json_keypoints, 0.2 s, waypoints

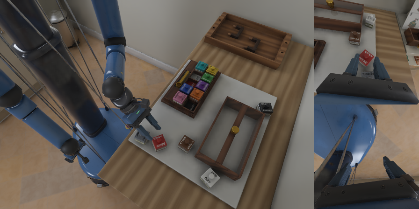R 58 -216 539, -30 0 -95, 14 -99 -4, 94. L 436 6 904, 73 -2 -68, -3 -100 0, 42. Base. Camera 617 -212 1568, -31 42 -85, 82 58 -1
{"right": {"points": [94.4, -215.8, 653.8, 50.6, -159.6, 541.6, 66.4, -272.4, 536.9]}, "left": {"points": [348.1, 8.2, 985.8, 435.0, -25.0, 903.9, 436.6, 37.3, 904.0]}, "base": [0.0, 0.0, 0.000]}

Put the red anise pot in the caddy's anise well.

{"right": {"points": [94.7, -216.0, 653.9, 51.0, -159.8, 541.7, 66.7, -272.6, 537.0]}, "left": {"points": [368.4, 7.2, 969.4, 455.8, -26.1, 888.0, 457.0, 36.7, 887.8]}, "base": [-0.1, 0.0, 0.000]}
